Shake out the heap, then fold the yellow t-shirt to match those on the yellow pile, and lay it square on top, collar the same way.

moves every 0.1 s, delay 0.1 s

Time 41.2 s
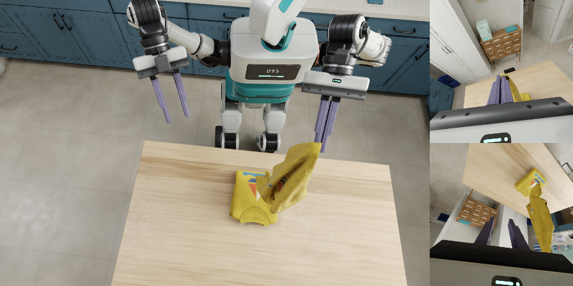C566 R478662337523572435593503536040e442664433 L564648308488560421403509522002e619658393

L501500500
hold
hold
hold
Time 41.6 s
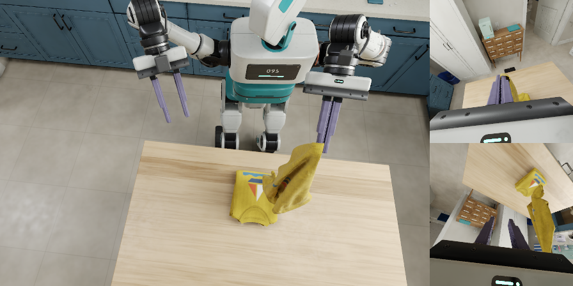C566 R478662337523572435593503536040e442664433 L565648308489560421402507520002e619658393

hold
hold
hold
hold
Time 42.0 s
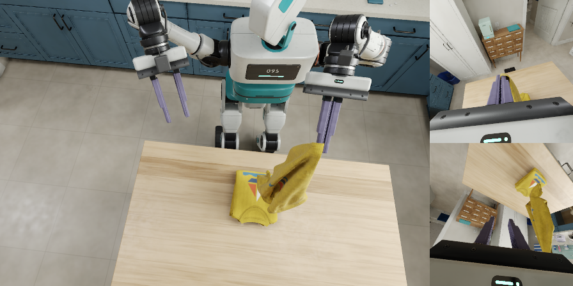C566 R478662337523572435593503536040e442664433 L565648308489560421402507520002e619658393

hold
hold
hold
hold
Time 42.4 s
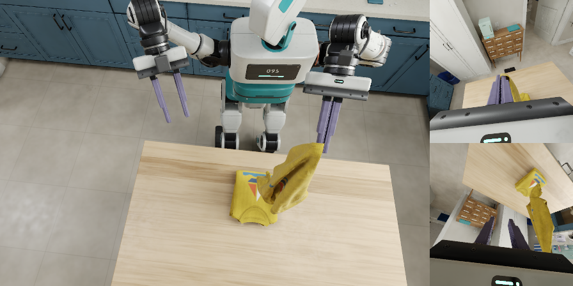C566 R478662337523572435593503536040e442664433 L565648308489560421402507520002e619658393

hold
hold
hold
hold
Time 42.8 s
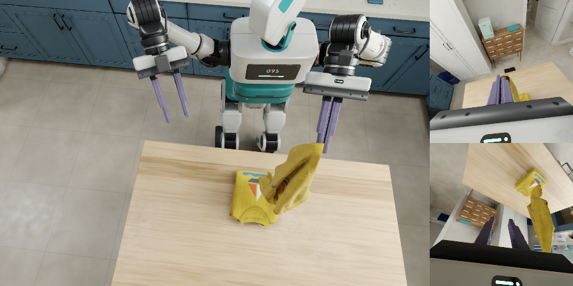C566 R478662337523572435593503536040e442664433 L565648308489560421402507520002e619658393

hold
hold
hold
hold
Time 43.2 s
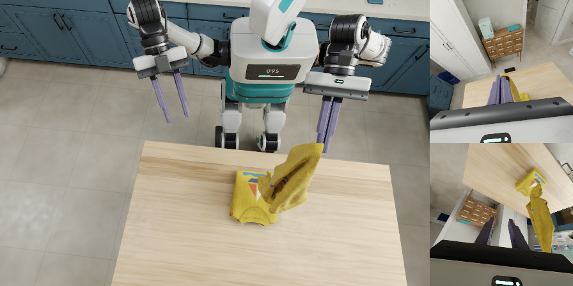C566 R478662337523572435593503536040e442664433 L565648308489560421402507520002e619658393

hold
hold
hold
hold
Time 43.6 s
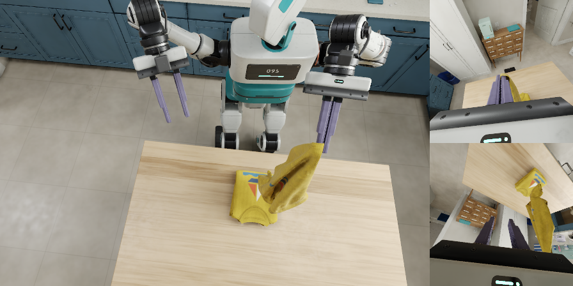C566 R478662337523572435593503536040e442664433 L565648308489560421402507520002e619658393

hold
hold
hold
hold
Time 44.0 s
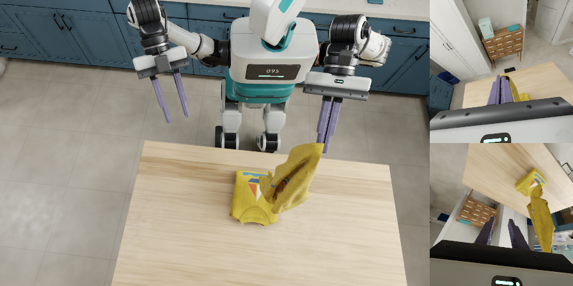C566 R478662337523572435593503536040e442664433 L565648308489560421402507520002e619658393

hold
hold
hold
hold
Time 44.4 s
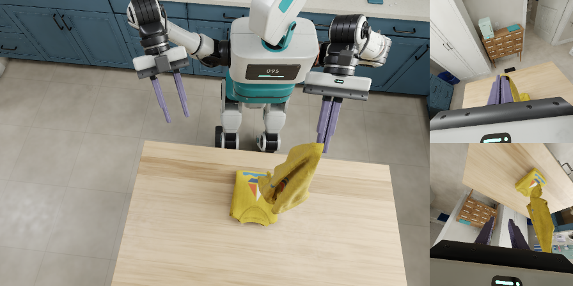C566 R478662337523572435593503536040e442664433 L565648308489560421402507520002e619658393

hold
hold
hold
hold
hold
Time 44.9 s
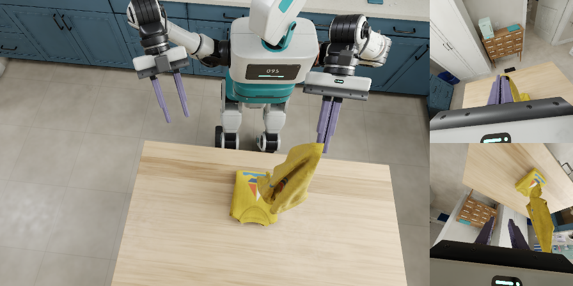C566 R478662337523572435593503536040e442664433 L565648308489560421402507520002e619658393

R500499500499500498500
R501498501498500495500
R502497502497500492500e494505508
R502496502497500490500e494505512
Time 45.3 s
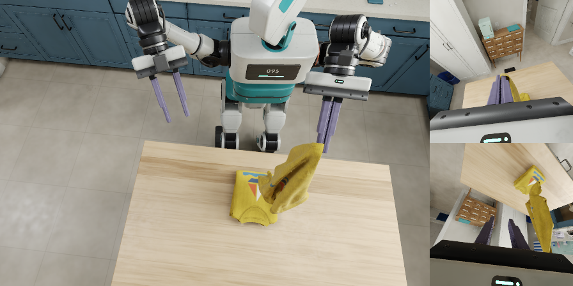C566 R478662337527570433593499536040e441665434 L565648308489560421402507520002e619658393

R502494502496500487500e492508513
R503493502495501483500e490511515
R504491503495501480500e488514517
R504488504495500477500e487516517
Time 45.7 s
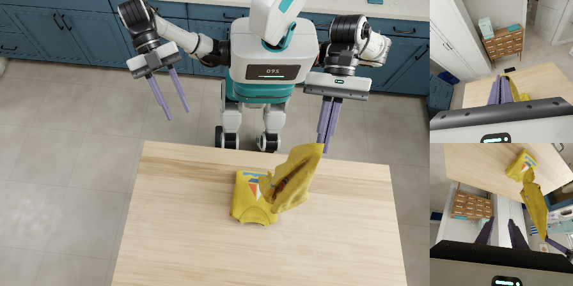C566 R479659338540558429591480536040e438669439 L565648308489561421402507520002e619658393

R504486504494500473500e486520518
R503484504495500470500e485524517
R502481505496499466500e485527515
R500478504496499463500e486529513
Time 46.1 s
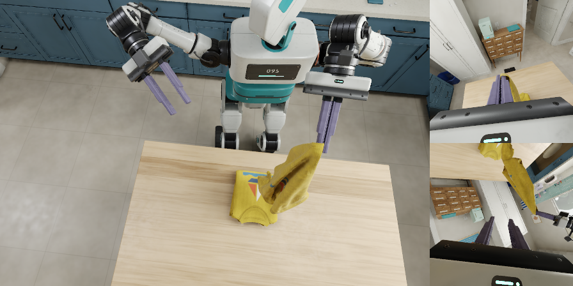C566 R481652340560530426575446538040e432677447 L565648308488560421402507520002e619658393

R496478503498499461500e486532510
R493479501500497458500e487533506
R491481499502496456500e488535501
R489485495505496455500e489536496
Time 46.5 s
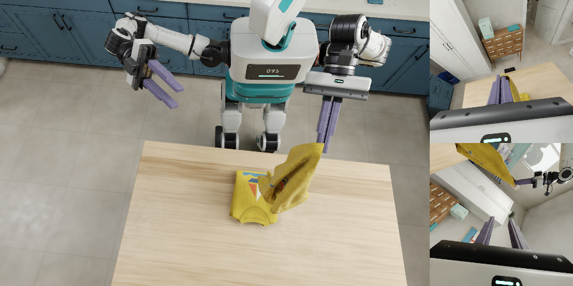C566 R478643341568488428528413540040e425691451 L565648308489560421402507520002e619658393

R489492490509494455500e490535490
R492500485512493456500e492533488
R497509479515492457500
R506519475519491460500
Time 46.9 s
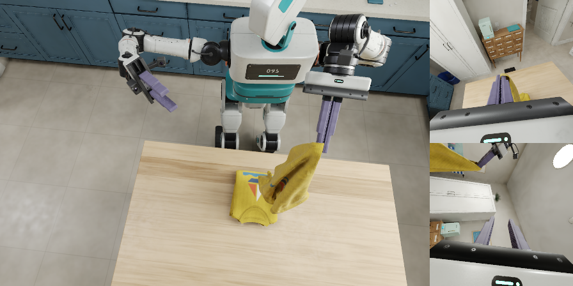C566 R475640336555457429462411525040e421706448 L565648308489560421402507520002e619658393

R516529472522489464500
R528538472525489468500
R540545475528488473500e502513472 Le500500500
R550550481529488479500e502506472
